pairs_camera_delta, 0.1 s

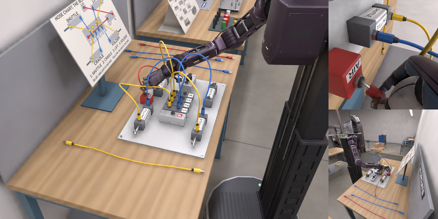R -97 -107 1516, -78 23 58, -37 56 -74, 1, tips 14 32 105, 13 53 106, 6 38 53, -8 36 46, -18 35 42. Base. Camera 1839, -1 -77 -64

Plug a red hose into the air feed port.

position x=+9 y=+3 z=-5 grip=-1 thumb thumb_x=+0 thumb_y=+14 thumb_z=-5 index index_x=+2 index_y=-16 index_z=-5 middle middle_x=+0 middle_y=+0 middle_z=+0 ring ring_x=+0 ring_y=+0 ring_z=+0 little little_x=+1 little_y=-1 little_z=+1 | base forward=+0 left=+0 turn_left=+0.0
